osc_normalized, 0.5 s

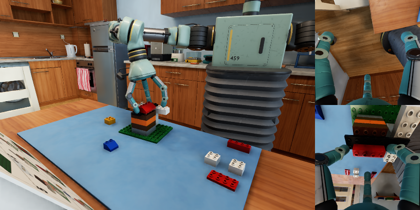R 425 -310 871, 3 26 -97, -81 57 13, 86, tips 0 -51 147, 46 26 147, -43 25 147. L 496 301 1010, 0 0 -100, 0 -100 0, 142, tips 0 82 147, 71 -41 147, -71 -41 147. Base. Camera 945 -98 1050, -90 -32 -31, -34 94 0

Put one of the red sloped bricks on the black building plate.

[-0.008, 0.095, 0.182, -0.028, -0.022, 0.152, -0.20, 0.000, 0.000, 0.000, -0.007, 0.009, 0.000, 0.000, 0.000, 0.000, 0.001, -0.002, 0.000, 0.000, 0.000, 0.000, -1.00, 0.000, 0.000, 0.000, 0.000, 0.000, 0.000, 0.000, 0.000, 0.000, 0.000, 0.000, 0.000]
